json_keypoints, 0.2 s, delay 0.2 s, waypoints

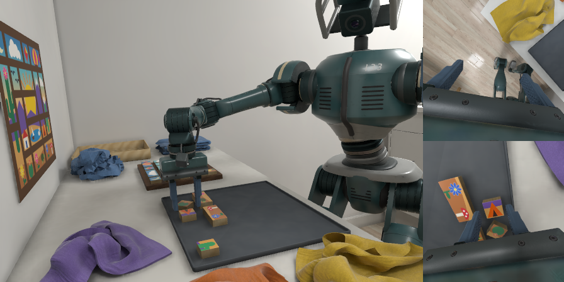R 550 -241 47, 0 0 -100, 87 -50 0, 47. L 394 283 295, 0 0 -100, 0 -100 0, 110. Base. Camera 1042 314 338, -72 -67 -18, -67 74 -6
{"right": {"points": [550.6, -241.7, 166.6, 521.1, -224.6, 46.7, 579.2, -258.1, 46.4]}, "left": {"points": [393.7, 282.5, 415.2, 393.7, 217.5, 295.2, 393.6, 347.5, 295.2]}, "base": [0.0, 0.0, 0.000]}

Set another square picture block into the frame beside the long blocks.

{"right": {"points": [550.5, -241.4, 160.6, 521.3, -224.1, 40.7, 579.4, -257.6, 40.5]}, "left": {"points": [393.7, 282.2, 415.2, 393.8, 217.2, 295.2, 393.6, 347.2, 295.2]}, "base": [-0.6, 0.0, 0.000]}
